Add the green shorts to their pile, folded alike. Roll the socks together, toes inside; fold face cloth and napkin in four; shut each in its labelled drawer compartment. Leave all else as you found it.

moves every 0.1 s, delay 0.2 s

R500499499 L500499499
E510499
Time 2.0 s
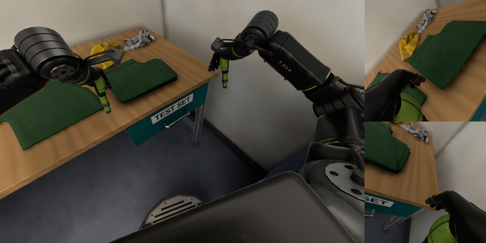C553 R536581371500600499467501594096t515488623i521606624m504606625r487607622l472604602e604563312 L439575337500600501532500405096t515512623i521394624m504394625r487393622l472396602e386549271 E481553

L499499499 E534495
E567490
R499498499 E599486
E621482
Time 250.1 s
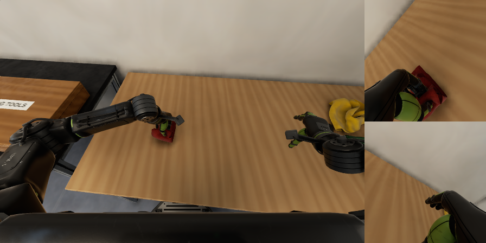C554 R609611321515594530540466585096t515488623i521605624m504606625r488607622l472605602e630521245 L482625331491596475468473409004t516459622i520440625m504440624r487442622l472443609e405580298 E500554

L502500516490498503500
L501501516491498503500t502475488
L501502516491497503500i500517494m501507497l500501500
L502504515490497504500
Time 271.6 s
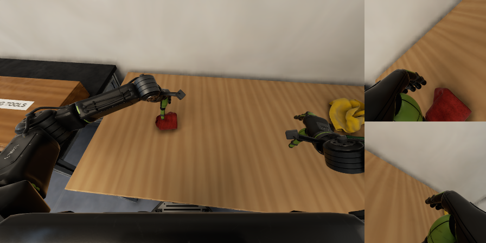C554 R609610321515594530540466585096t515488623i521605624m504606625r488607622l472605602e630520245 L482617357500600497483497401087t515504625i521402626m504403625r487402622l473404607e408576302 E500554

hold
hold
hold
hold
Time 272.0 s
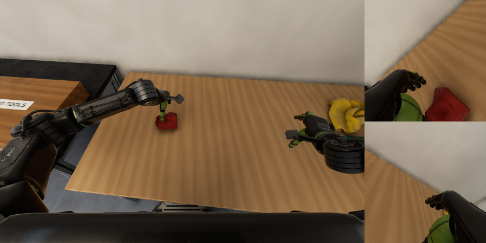C554 R609610321515594530540466585096t515488623i521605624m504606625r488607622l472605602e630520245 L481616356501600500482500402090t515506625i521401626m504401625r487401622l473403606e406577300 E500554

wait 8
R497498500500498500500t500501500i500499500r500498500l500499501 L495497497501500500500t500501500l500499499
R495497500500496500500t500507502i500496501m500498500r500496500l500497502 L490495495501501500500t500495501i499503501m500502500r500502500l499500500
R492495500499495500500t500503501i500498501m500496500 L484493493502502500500t500497500i500502500l499500500e484493492
R490495501498493500500t500504501i500499500m500495500r500496500l500497501 L480492491502503499500t500493501i500504500r500503500l499500500
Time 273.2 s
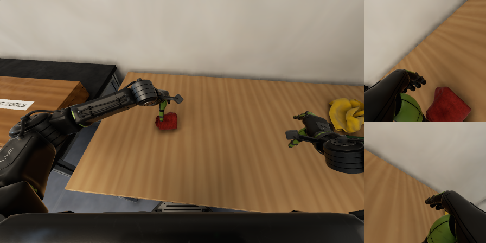C554 R608610321514594531538466586096t515489623i521603625m504606625r488606622l472604603e630520245 L480616356500600501482501402090t515506625i521401626m504401625r487401622l473403606e405576300 E500554

R489495501499492500500t500503501i500504499m500500501r500497500l500498501 L478491490502503499500t500500499i500502499m500503500
R490494502499492500500t500512502i500499500m500499500r500496500l500498501 L478491490502502499500t500499500i499500500m500502500r500503500l500501500
R490494502499492500500t500503500i500501499m500496500r500497500l500501500 L478490491503503499500t501489501i500505501m500505500
R490495502499493500500t500501499i500498499m500497499r500496500l500496502 L478490491503503500500t500498499i500504500r500504500l500500501
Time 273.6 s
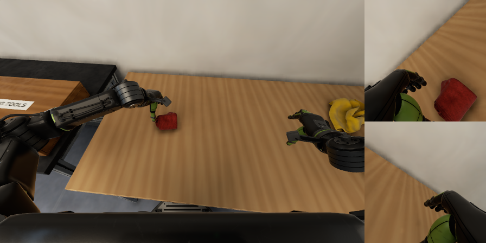C554 R604609322511595530529468590092t515494625i521600626m504603626r488601622l472600604e629517245 L472613352501600504478504402081t515501625i521405626m504404625r487404622l472406607e397574295 E500554

R490495502499493501500t499498498i500498499m500496499r500496500l500499501 L478491491502503500500i500503500
R490495502499492501500t499502499i500496500m500495500r500496500l500498501 L478491491502503499500t500503499i500501499m500503500r500504500l499500500
R490494501499492500500t500503500i500495500m500494500r500496500l500497501 L478491491502502499500t500498500i500501500
R490495501499492500500t500505500i500495500m500494500r500495500l500495502 L479491491502502499500t500487501i500506500m500505500r500503500l500502501
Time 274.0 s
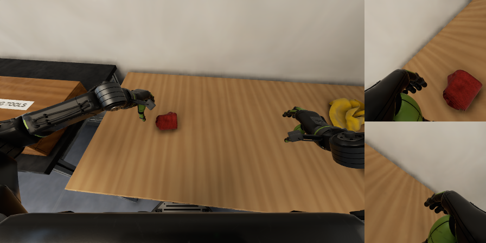C554 R600607324506595529518470594084t515498624i521597625m504598625r488596622l472599605e628515245 L462609349502600508474508404074t515498624i521409626m504408625r487408622l472408608e387570287 E500554

R490495502499492500500i500496500m500495500l500495502 L479491491502503499500t500496500i500501500m500501500
R490495502499493500500t500506500m500498500r500495500l500497501 L478491491502503499500t500489500i500506500m500504500r500503500l501503501
R490495502498493500500t501516500i500492500m500496500e496492504 L478490491503503499500t500501500i500501500m500501500
R490495502498492501500t500504500i500495500m500495500r500496500l499498500e496492503 L479491491503503500500t500491499i500506500m500505500r500503500l500503500
